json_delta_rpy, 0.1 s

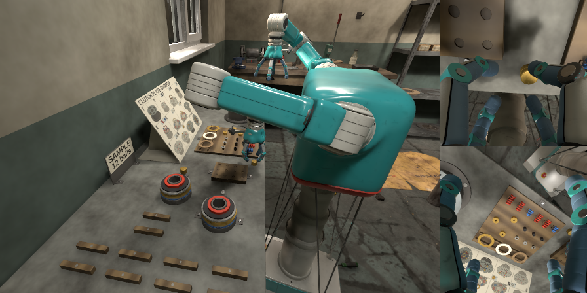R 280 -292 1152, 0 0 -100, 0 100 0, 126, tips 0 -72 123, 71 0 123, 0 71 123, -71 0 123. L 272 46 906, -1 0 -100, 86 -51 -1, 45, tips 0 29 123, 30 0 123, 0 -29 123, -29 0 123. Camera 155 756 1366, 29 -81 -51, -94 -34 1

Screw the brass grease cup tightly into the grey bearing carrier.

{"left": {"position": {"x": -0.7, "y": -5.1, "z": -4.3}, "rotation": {"roll": 0.3, "pitch": 0.2, "yaw": 2.6}}}
